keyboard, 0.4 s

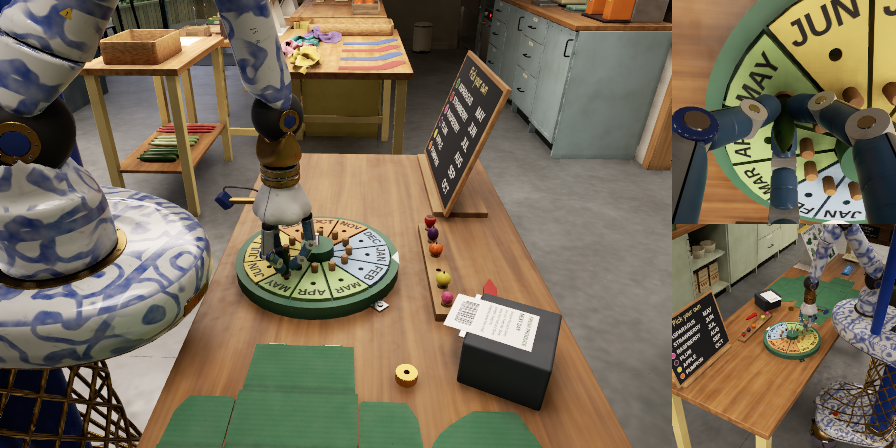R -88 464 679, -1 100 -1, 50 1 87, 7, tips 0 -11 146, 10 5 146, -11 6 146. Base. Camera 527, 0 50 87, 100 0 0

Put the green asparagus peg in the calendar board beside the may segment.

> f7 x7 thumb 0 -2 2 index 3 2 2 middle -3 2 2
